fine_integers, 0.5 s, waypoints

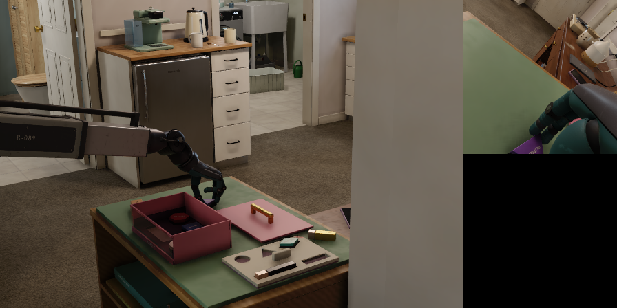R 802 -5 836, 3 -1 -100, 95 -31 3, 29, tips 15 25 122, 24 69 123, 6 69 123, -9 31 78, -18 32 70. Base. Camera -358 -1411 1554, 63 71 -30, 74 -67 -3
80246,-491,83627,25175,18324,278,2887,1509,2484,12225,2375,6872,12302,595,6869,12335,-861,3121,7833,-1850,3187,7049,0,0,0

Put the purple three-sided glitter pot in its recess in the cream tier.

80015,-1058,85834,25174,18325,276,1179,1617,3702,11918,2259,6201,12179,596,6318,12120,-849,2961,7166,-1591,3156,6377,-14,-10,0
